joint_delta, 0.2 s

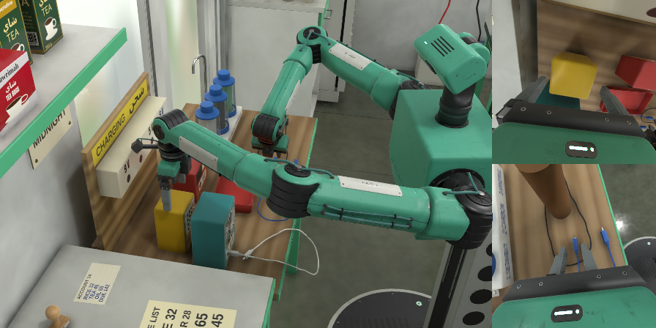R joints 103 51 -118 118 -96 105 -8, 466 -357 52, -15 -54 -82, -96 28 0, 29. L joints 102 2 -100 47 -76 89 -149, 753 0 176, 3 0 -100, -24 -97 0, 110. Torso joints 538. Base. Camera 587 1211 1148, -2 -81 -59, -100 2 1

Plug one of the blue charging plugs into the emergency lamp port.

R494500497498492496503500 L500500500501500500500500 B500500500
